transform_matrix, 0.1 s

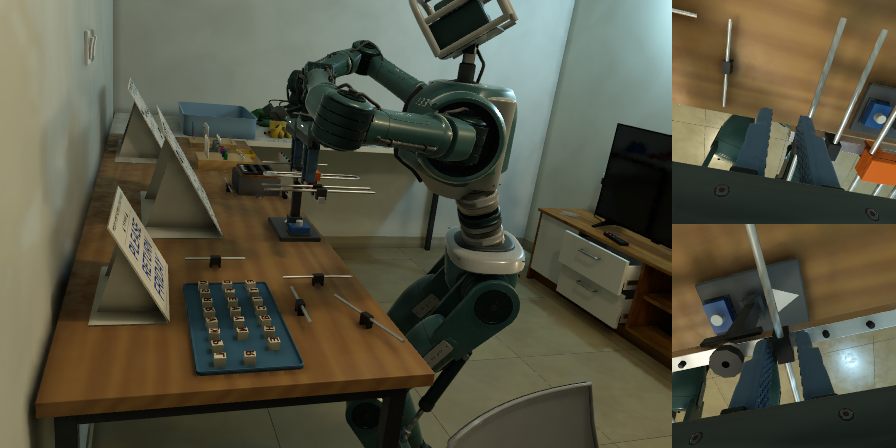R 419 -148 181, 0 -1 -100, 36 -93 0, 23. L 349 153 219, 0 -2 -100, 36 -93 1, 22. Base. Camera 215 1417 509, 5 -95 -30, -99 -8 11
right matrix: 0.935 0.355 -0.002 0.419 0.355 -0.935 -0.005 -0.148 -0.004 0.004 -1.000 0.181; gripper: 0.023
left matrix: 0.932 0.363 0.001 0.349 0.362 -0.932 -0.015 0.153 -0.004 0.015 -1.000 0.219; gripper: 0.022
base: 0.000 0.000 0.000

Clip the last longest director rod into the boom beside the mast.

right matrix: 0.935 0.355 -0.001 0.419 0.355 -0.935 -0.005 -0.148 -0.003 0.004 -1.000 0.196
left matrix: 0.932 0.363 0.001 0.349 0.363 -0.932 -0.015 0.152 -0.004 0.015 -1.000 0.218
